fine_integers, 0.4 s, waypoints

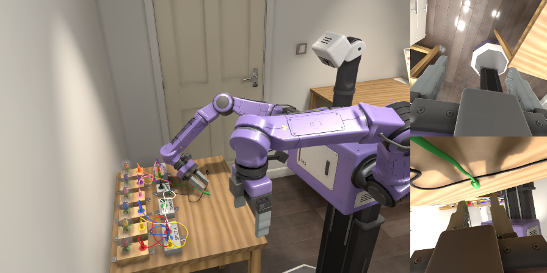R 447 -325 48, -51 65 -57, -78 -63 -1, 36. L 531 249 382, 0 0 -100, 0 -100 0, 94. Base. Camera 798 718 882, -30 -83 -47, -93 36 -6
44740,-32537,4807,-22278,10559,11654,3624,53116,24871,38160,31415,-23,25,9400,0,0,0

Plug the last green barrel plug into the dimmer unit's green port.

44313,-31859,1839,-22315,10697,11813,2424,53085,24896,38156,31410,-29,27,9400,2,0,-1
